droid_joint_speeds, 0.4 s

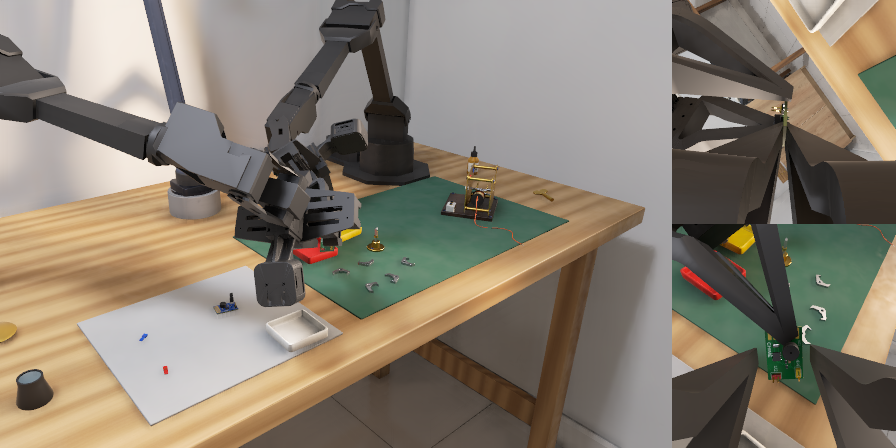R joints 33 42 62 50 72 70, 452 -34 103, -27 69 -67, 81 54 23, 30. L joints 66 34 84 -81 46 161, 437 -13 113, 88 -22 -43, -20 64 -75, 0. Camera 971 -452 420, -70 59 -40, 64 77 1

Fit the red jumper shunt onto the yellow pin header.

[-0.13, -0.15, 0.12, -0.18, 0.13, -0.11, 0.54, 0.00, 0.00, 0.00, 0.00, 0.00, 0.00, 1.00]
